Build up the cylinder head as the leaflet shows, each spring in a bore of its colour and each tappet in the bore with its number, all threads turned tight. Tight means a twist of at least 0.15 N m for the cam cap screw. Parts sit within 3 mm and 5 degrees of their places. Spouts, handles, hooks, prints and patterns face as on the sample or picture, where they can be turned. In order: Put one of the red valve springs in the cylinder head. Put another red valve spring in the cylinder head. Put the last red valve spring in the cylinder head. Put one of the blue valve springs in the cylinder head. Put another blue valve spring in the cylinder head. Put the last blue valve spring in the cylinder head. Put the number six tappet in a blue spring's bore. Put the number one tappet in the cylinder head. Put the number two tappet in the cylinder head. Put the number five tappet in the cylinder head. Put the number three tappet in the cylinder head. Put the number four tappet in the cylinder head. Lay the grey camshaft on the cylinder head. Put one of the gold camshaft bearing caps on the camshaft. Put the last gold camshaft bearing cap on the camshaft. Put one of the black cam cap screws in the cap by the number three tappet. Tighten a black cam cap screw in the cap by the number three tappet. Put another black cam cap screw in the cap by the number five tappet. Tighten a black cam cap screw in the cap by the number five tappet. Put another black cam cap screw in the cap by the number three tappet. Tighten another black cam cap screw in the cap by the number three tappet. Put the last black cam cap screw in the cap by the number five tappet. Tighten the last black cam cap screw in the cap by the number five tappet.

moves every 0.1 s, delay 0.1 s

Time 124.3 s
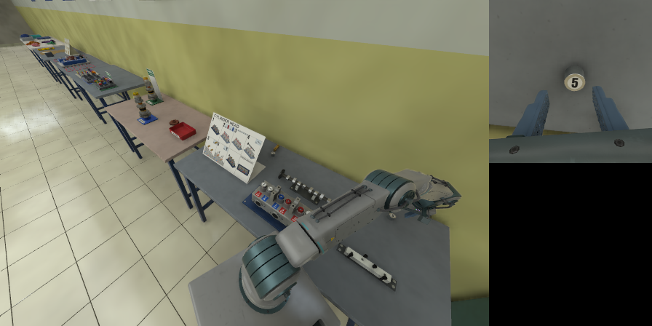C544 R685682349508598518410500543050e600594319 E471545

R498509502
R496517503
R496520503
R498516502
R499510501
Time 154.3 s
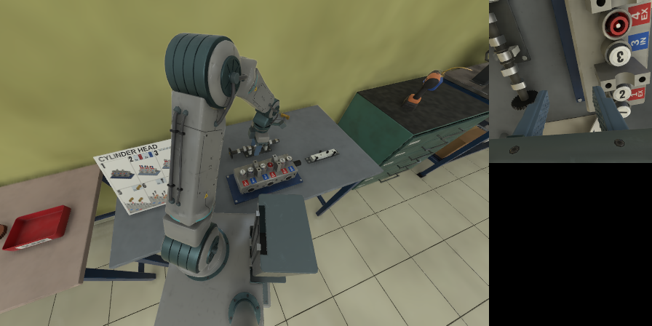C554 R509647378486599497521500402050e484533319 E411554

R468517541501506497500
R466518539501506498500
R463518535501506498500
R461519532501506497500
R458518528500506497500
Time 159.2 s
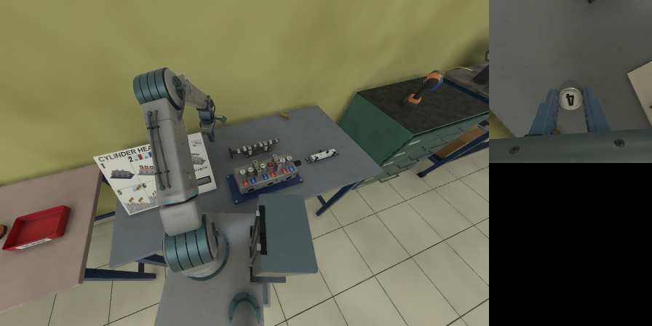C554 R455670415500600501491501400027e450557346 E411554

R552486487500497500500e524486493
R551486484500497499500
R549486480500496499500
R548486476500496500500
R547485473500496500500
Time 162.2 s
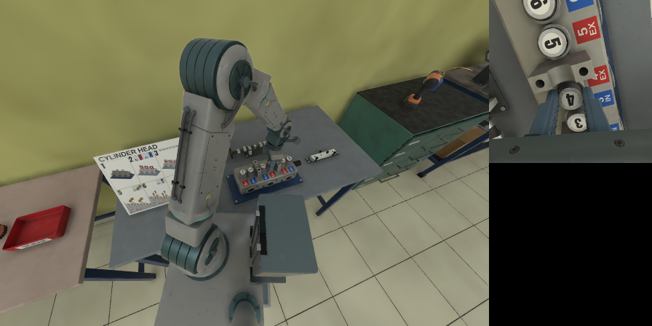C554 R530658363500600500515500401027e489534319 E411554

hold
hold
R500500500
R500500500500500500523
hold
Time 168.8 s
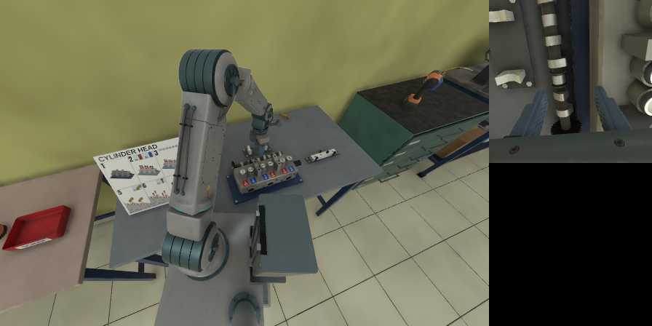C554 R517662385500600492537493407054e484544334 E411554

R501529508496498500500
R502518505497499500500
hold
R500501500500500500500
hold
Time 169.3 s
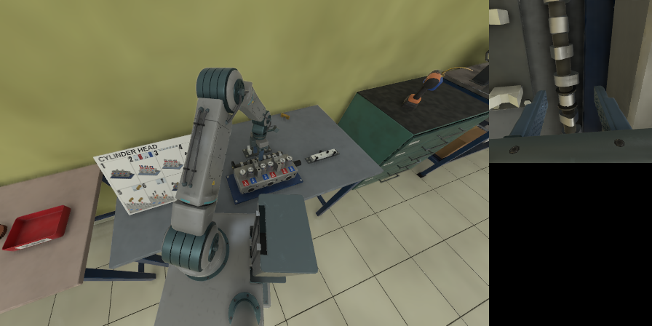C554 R517676389500599484540486409054e486555344 E411554

hold
R501509500498500499500
R501517499496500498500
R500521499496500498500
R500518500
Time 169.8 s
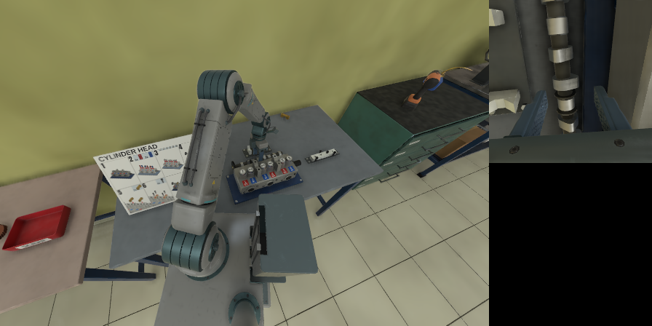C554 R517681388502598481540482410054e485560347 E411554

R500517500
R500515500
R500509500
hold
hold
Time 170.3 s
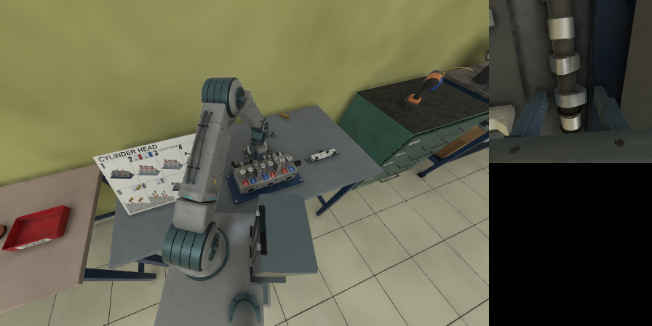C554 R517688388502598480539481410054e486564350 E411554

R500500500
R500500500500500500460
R500500500500500500460
R500500500500500500460
R500500500500500500490
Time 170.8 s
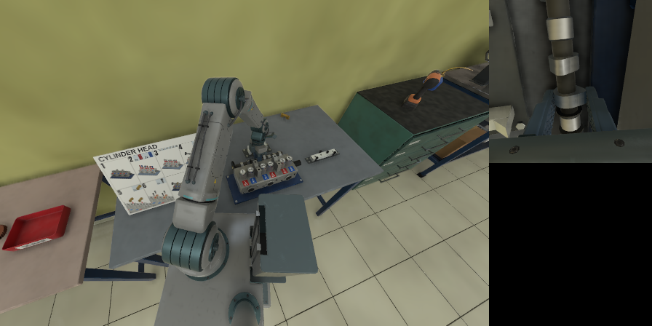C554 R517688388502598480539481410035e486564350 E411554

R500500500500500500490
R500500500500500500490
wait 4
R500493500
R500487500
R500480501
R500478500
R500476501
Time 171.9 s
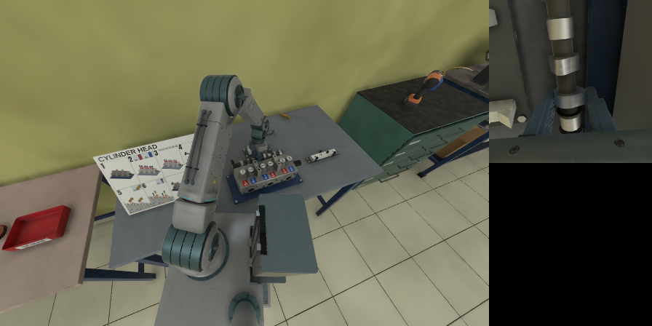C554 R517683388502598480539481410035e486562348 E411554

R500480500
R500486500
hold
hold
hold
R499486499500501499500
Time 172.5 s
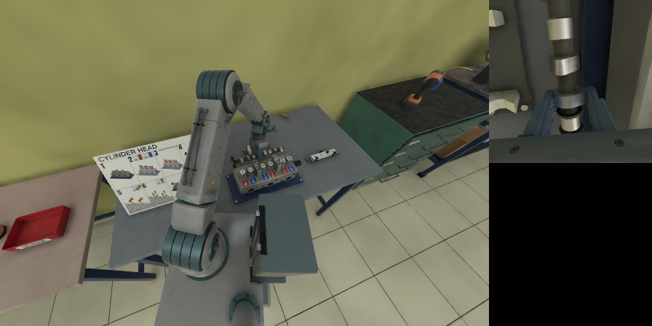C554 R517678388502598480539481410035e485558346 E411554

R499474498499501498500
R499463497498501498500e487483490
R499458496498501497500
R499455495498502497500
R500455492498502497500
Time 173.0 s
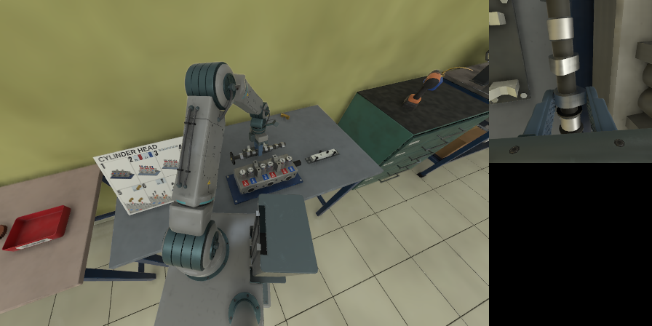C554 R517663387506597478537477410035e479549339 E411554

R501457487498502497500
R501461482498501497500
R502468475
R503475470499501499500
R504485466
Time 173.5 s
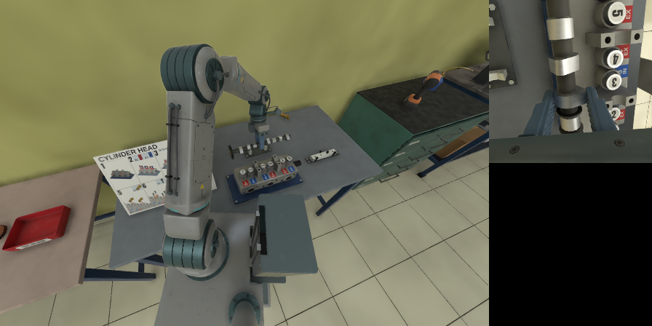C554 R518644377510596475533473410035e475537327 E411554

R503493465500500500500
R504500465
R504505469
R502510479
R501512490
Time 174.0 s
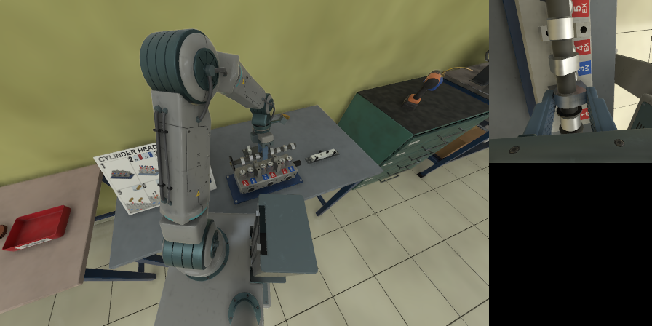C554 R520644360511596475533473410035e476531319 E411554

R500507497
hold
hold
hold
hold
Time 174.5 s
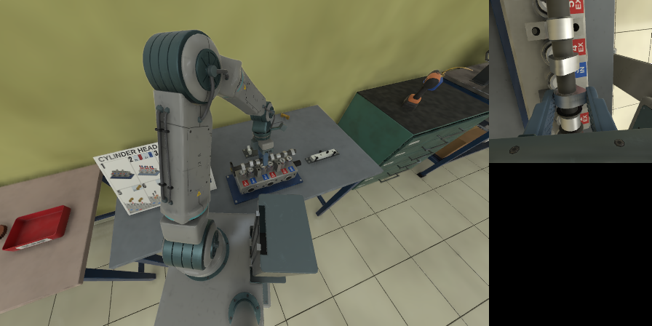C554 R520648359510596475533473410035e476532320 E411554

R500502500
R500507500
R499508500499500501500
R499506500
R500506499500500500500
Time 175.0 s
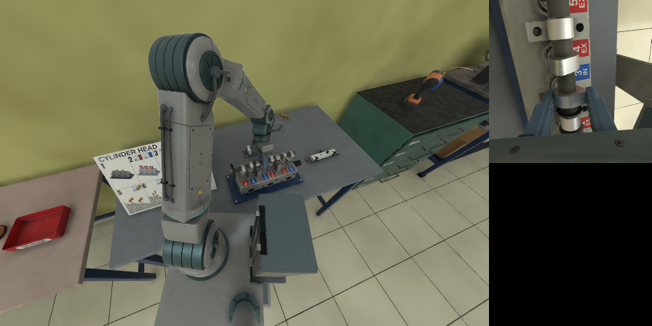C554 R520652359510596474533472410035e477534322 E411554

R500505499
R499502500
hold
hold
hold
R500500500500500500519
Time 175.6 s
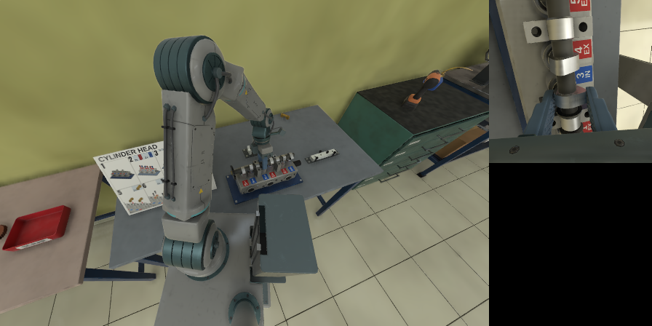C554 R520655358510596474533473410035e477535324 E411554

hold
hold
hold
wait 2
R500500501503500501500
R499500501507500502500
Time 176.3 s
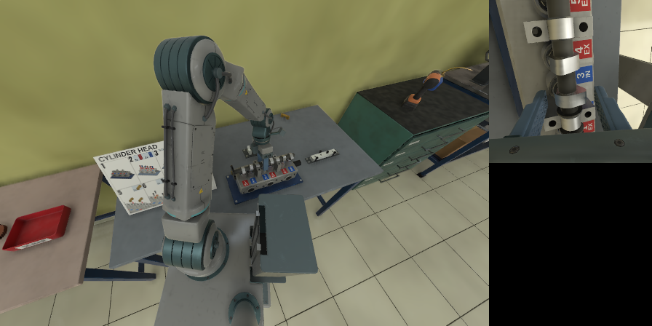C554 R521655359510596475533473410054e477535324 E411554

R499500501511500504500
R499500502514500506500
R500500502516500506500
R500500502516500506500
R499499501516500506500
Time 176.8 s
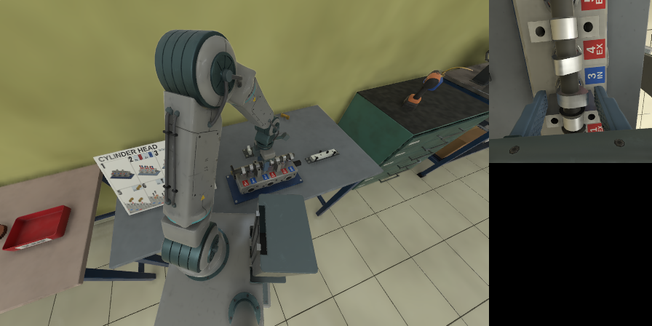C554 R520655360501600498534498406054e482531316 E411554

R500500501516500506500
R500500501515500505500e522495475
R500500501514500505500e526497473
R500500500511500504500e529499473
R500500500509500503500
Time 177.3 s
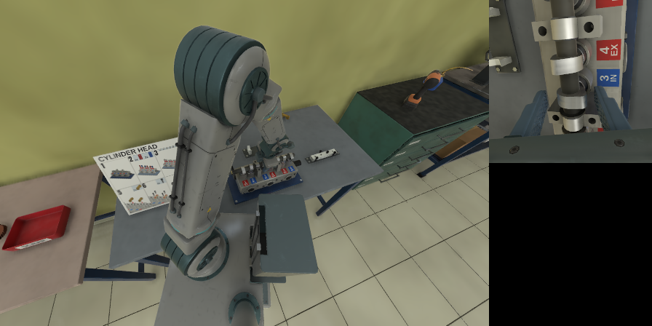C554 R520655360491596525533526409054e494528303 E411554

R500499501506500502500
hold
R499499500
hold
R500499500500501500460
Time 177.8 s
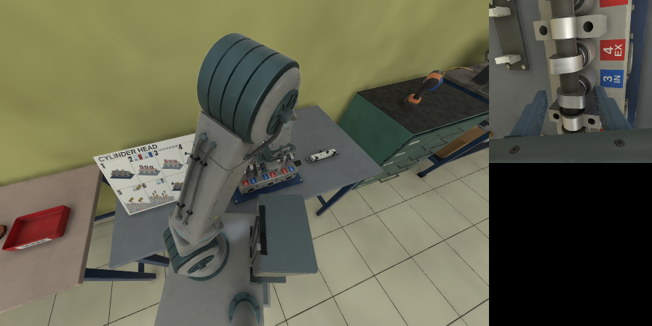C554 R520655360489594531533533411054e502528296 E411554

R500500500500501500460
R500500500500500500464
hold
hold
hold
R500501500497500499500
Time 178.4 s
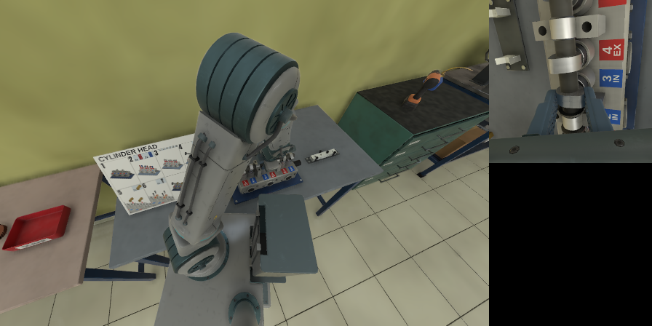C554 R520655360489594531532533411030e501528296 E411554

R500501500493500498500
R500501500489500496500
R500501499486500495500
R500501499484500494500
R500501499483500494500
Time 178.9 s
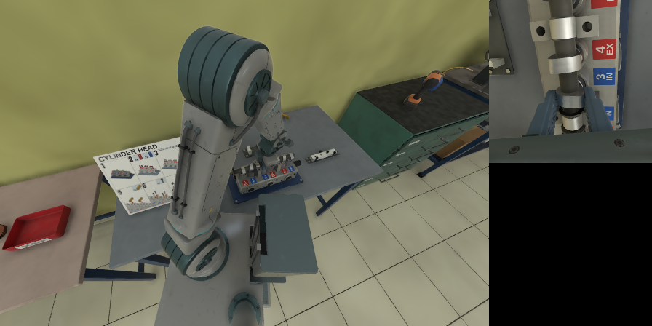C554 R520655360495599513534514407030e495528303 E411554

R500501499483500494500
R500500499484500494500
R500500499484500494500
R500500499485500495500
R500500499488500496500
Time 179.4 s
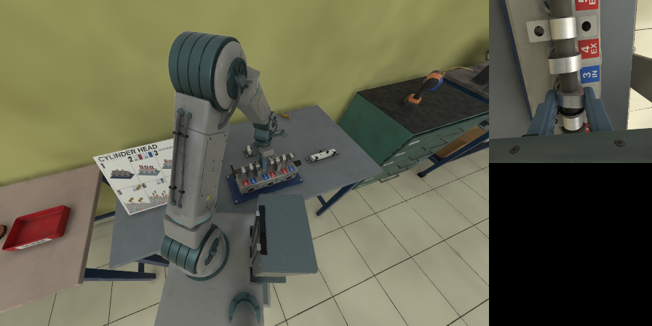C554 R520655359507598482533481408030e487532316 E411554

R500500500491500496500
R500500500
hold
hold
R500500500500500500524
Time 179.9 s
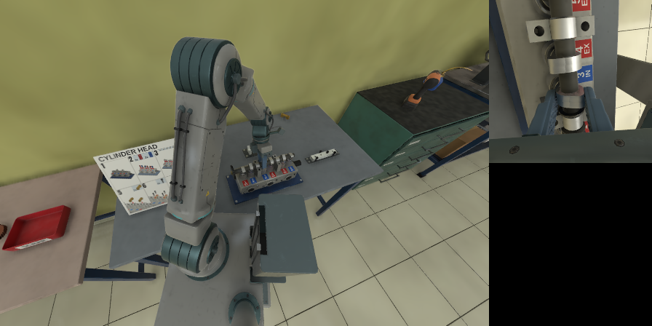C554 R520655359511595472532470410030e485535322 E411554

hold
hold
hold
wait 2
R500488500
R499477502500501500500
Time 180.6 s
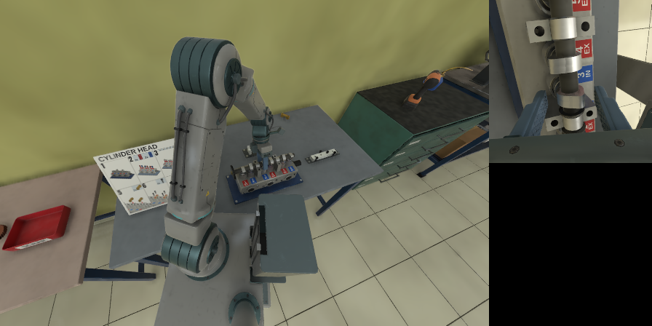C554 R520655359511595472532470410054e485535322 E411554

R493472510502507500500
R485475520503514500500
R477487533503517501500e497503506
R471502541504519501500
R469512545504519501500
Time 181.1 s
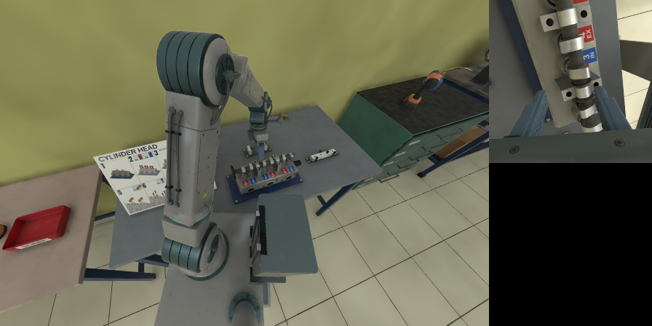C554 R513644370505597475513474404054e482534322 E411554

R469514545504518500500
R469516544504517500500
R468517543504516500500
R465518541504516499500
R463518538504517499500
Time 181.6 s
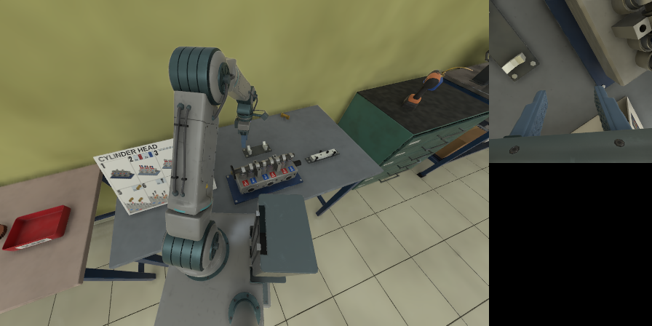C554 R497651391498598480485480403054e478542333 E411554

R460518535504517499500
R459518532504517499500
R457518530504517499500
R456518527504517499500
R454518525503517498500
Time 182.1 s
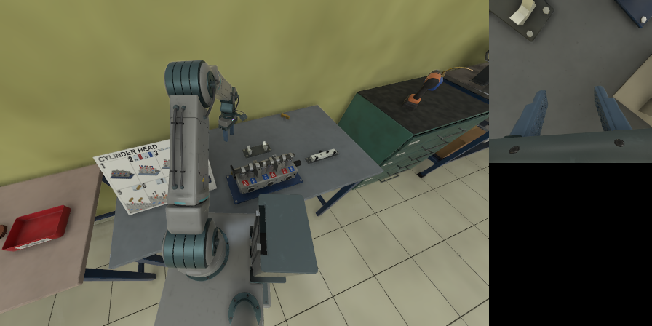C554 R475661409495599488455487412054e468553344 E411554

R453518523503517498500
R452518521503516498500
R452517519503516498500
R451517517503517498500
R450517516503517497500
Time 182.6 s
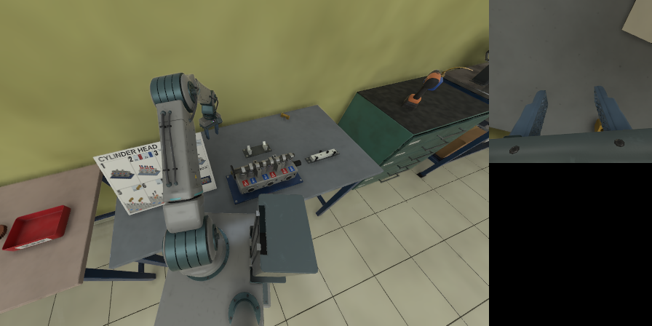C554 R450670421496600494429493430054e452564351 E411554

R451517514503516497500
R452516513502515498500
R461513511502513498500
R472510508502509498500
R485505504
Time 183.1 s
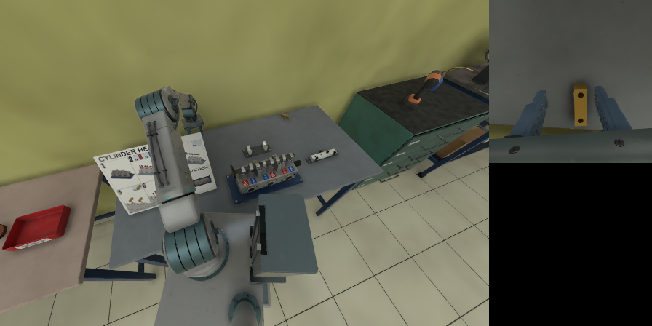C554 R425679428500600499412499453054e435577353 E411554

hold
R501500500500501501500
hold
R500500499500500500500
R500501499500499500488
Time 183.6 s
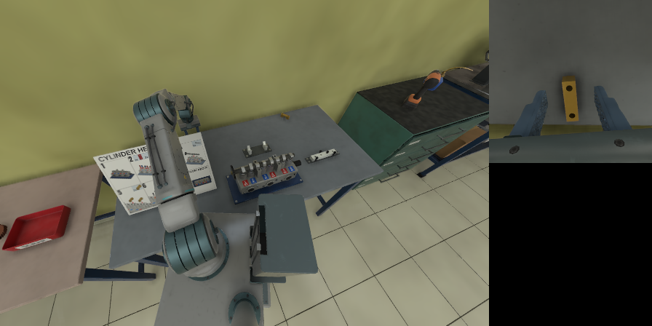C554 R421680429500600500410500457054e433579353 E411554

R501508499500500500500
R502516499
R502519500
R501516500
R500510499
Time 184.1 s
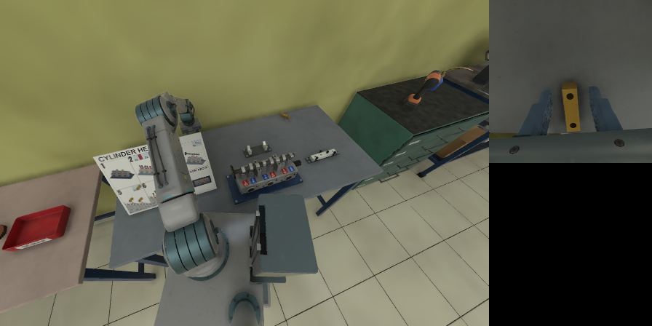C554 R421686429500600500410500457042e433582354 E411554

hold
hold
hold
R500499500500500500460
R500499500500500500460
R500500500500500500467
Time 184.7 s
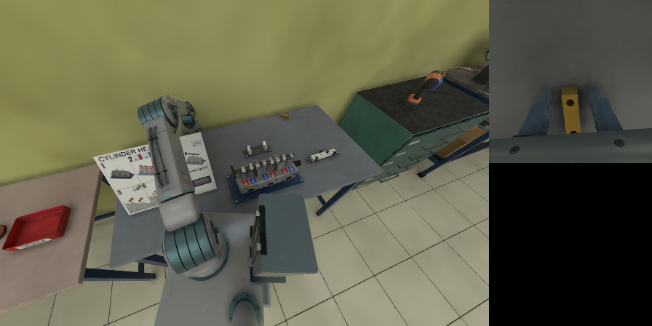C554 R421689429500600500410500457033e433584354 E411554

hold
hold
hold
R501489500
R503476499
R511465495
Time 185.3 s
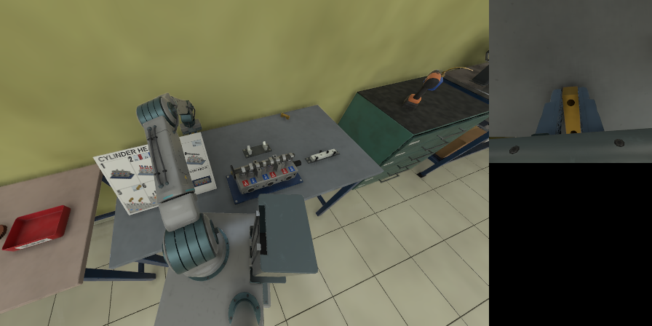C554 R422685429500600500410500457017e433583354 E411554

R521461491500501500500
R532464489500502500500
R539470486
R544476484499501500500
R545480484
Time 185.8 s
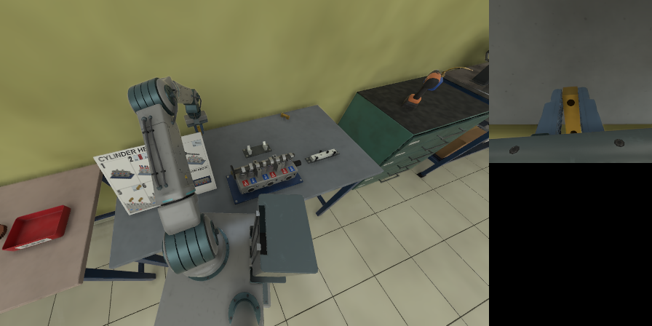C554 R437668423500600500409500458017e439565348 E411554

R546484484500501499500
R547486483500501499500
R546486480500501500500
R546486478500501500500
R544487476499501500500
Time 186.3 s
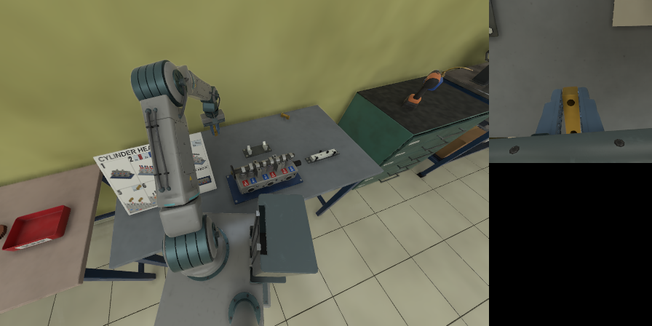C554 R462659414500600500408500460017e451552342 E411554

R542487474499501500500
R540486471500502500500
R539486468
R536486466
R534486464499501500500
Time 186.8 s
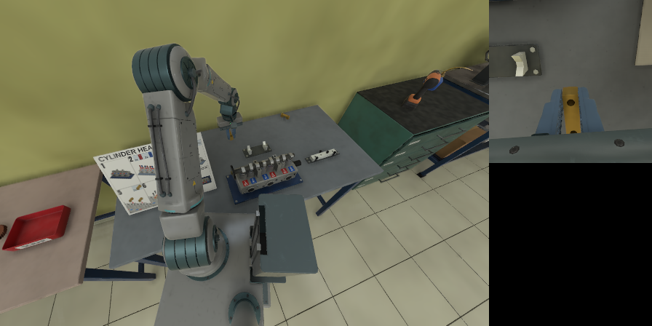C554 R484652399500600500408500462017e462541333 E411554

R532486462
R530486460500501500500
R528487458500501500500
R526487457
R525488456499501499500
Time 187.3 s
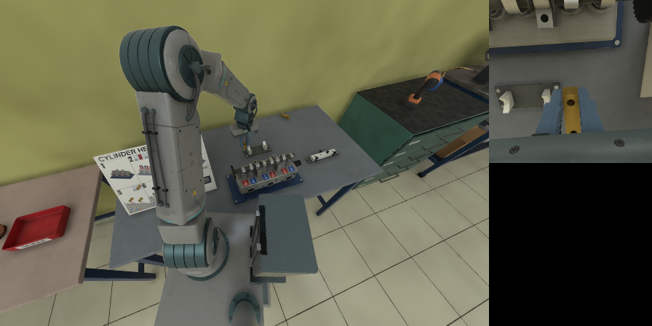C554 R502644376500600500407500463017e470529315 E411554

R525489456500502499500
R525491456
R524494458
R519500468499501500500
R512505479
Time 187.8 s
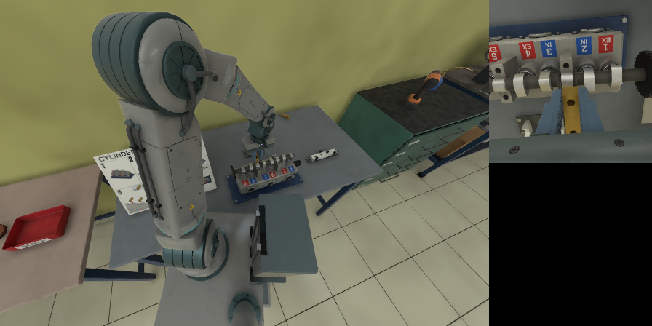C554 R514640355501600501406501465017e474524303 E411554

R506505490
hold
hold
hold
hold
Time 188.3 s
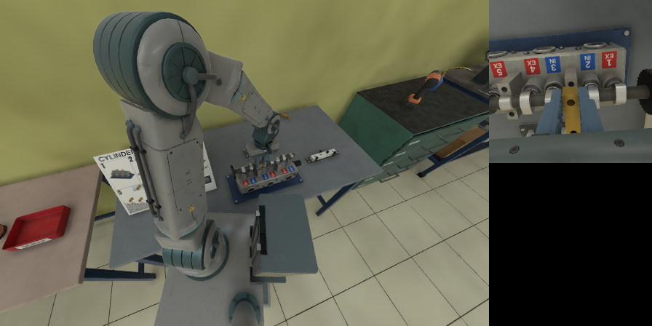C554 R516642351501600500406501466017e475523301 E411554

hold
R500504500
R500509500
R500510500501500501500
R499509500
R500508500
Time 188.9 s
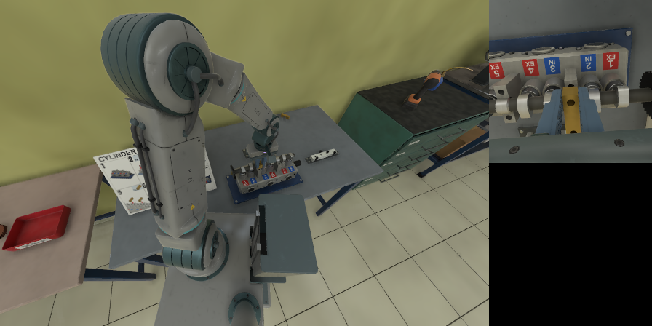C554 R516645351500600500406500466017e476524304 E411554

R500508500
R500508500
R500508500
hold
hold
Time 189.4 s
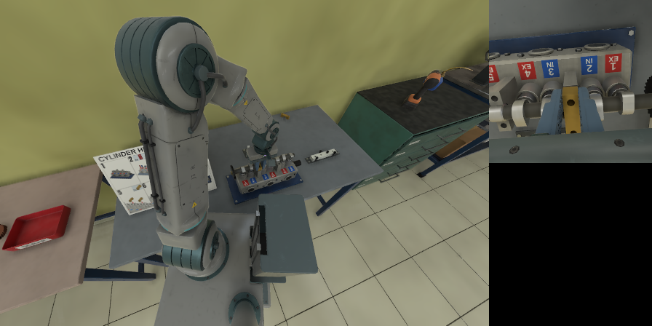C554 R516649351500600500406500466017e477525307 E411554

hold
hold
R499501500500500500525
hold
hold
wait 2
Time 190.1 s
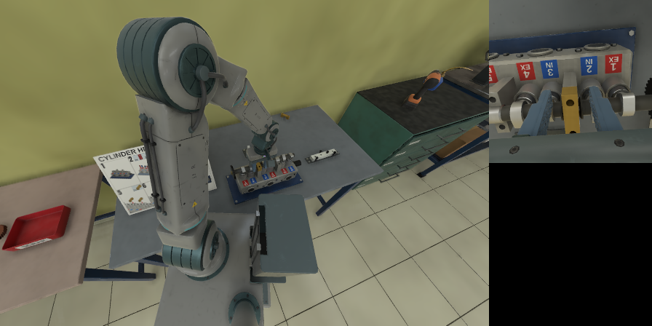C554 R516650351500600500406500466042e477526307 E411554

hold
R500491501
R499482503500499500500
R496475512502495501500
R493474523503492501500
R490479535504491501500
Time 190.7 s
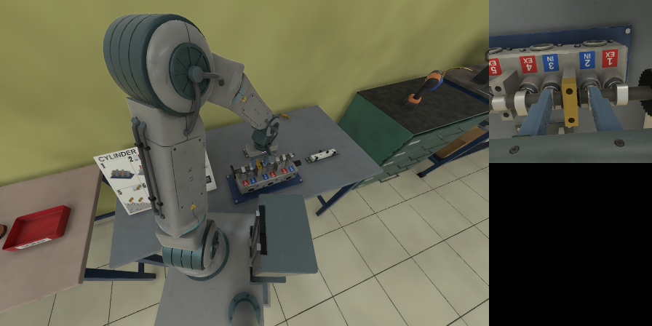C554 R515643354499600501407500463042e475524303 E411554

R488486541504491502500
R487491542503492502500
R488494540503492501500
R490496532502494501500
R493498522502496501500
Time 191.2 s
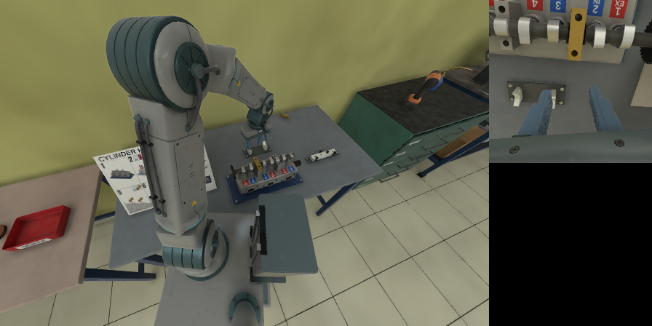C554 R508635375496600507415500447042e474526310 E411554

R497499511
hold
hold
hold
B499500501
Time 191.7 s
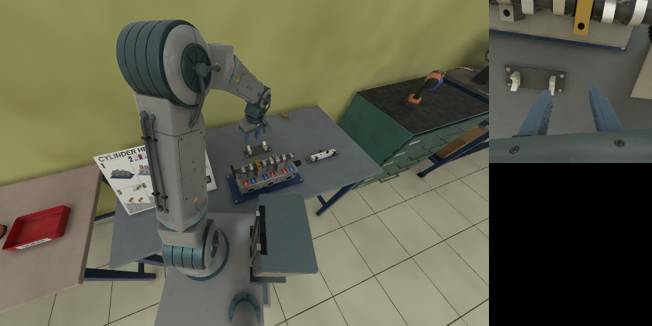C554 R507635380495600509416500446042e474527311 E411554

R500500500 B493500507
B482500520
R501500500 B468499535
B456498548
R501500500 B446497557
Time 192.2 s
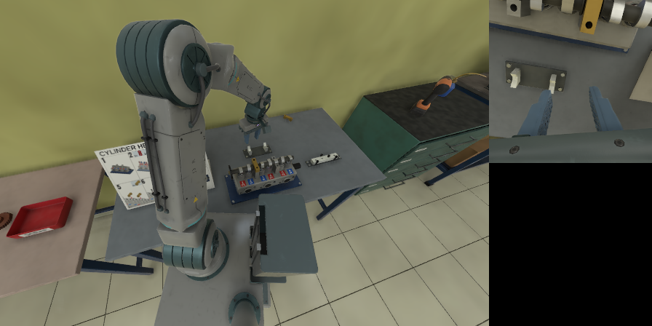C554 R507635380495599509416501446042e473527311 E411554

B440497563
B437496566
R500500500 B437496566
B441496563
B447497555
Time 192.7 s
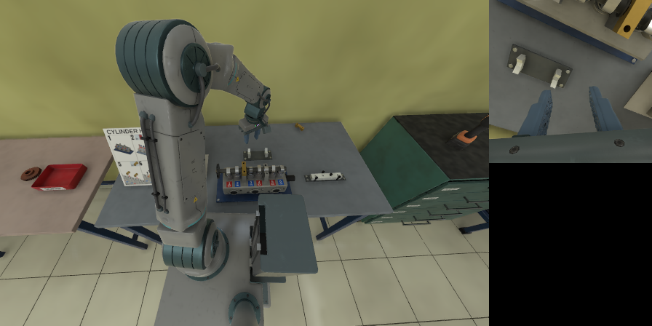C554 R507635380495599509416500446042e472527311 E411554

B455498546
B466498534
B479499522
B491499508
R499500500 B494499499
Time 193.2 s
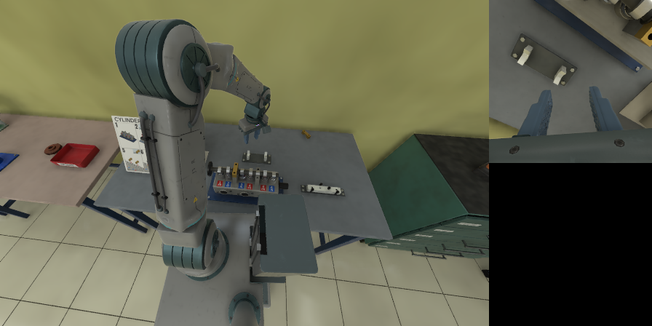C554 R507635380495599509416500446042e474527311 E411554

B486499497
B473499495
B462500493
B453500490
B445500490
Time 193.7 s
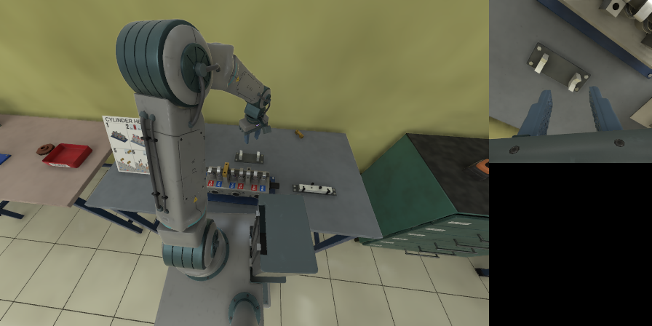C554 R507635380495600509416501446042e471527311 E411554

B439500490
B436501488
B433501488
B432501489
B433501490
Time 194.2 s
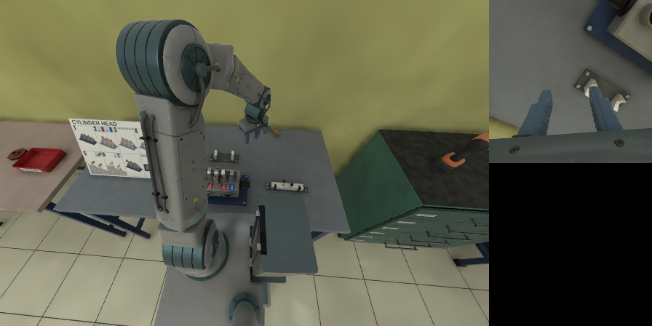C554 R507635380495599509416500446042e474527311 E411554

B437501490
B441501491
B448501493
B455501494
B465500496
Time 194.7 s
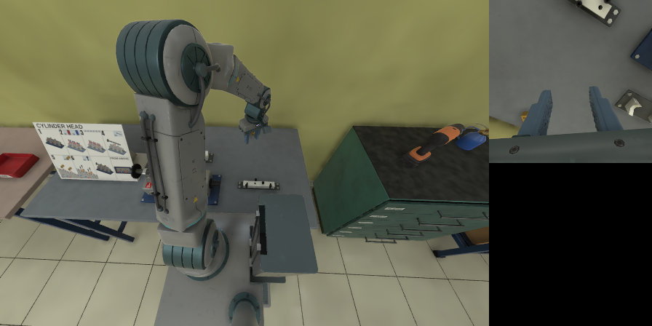C554 R507635380495599509416500446042e474527311 E411554

B475500498
B486500499
hold
hold
hold
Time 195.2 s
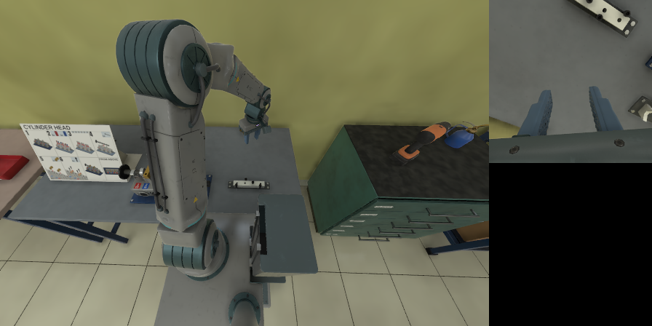C554 R507635380495599509416500446042e474527311 E411554

hold
hold
R499507510 B500500500
R498514521501500501500
R498522533502499501500
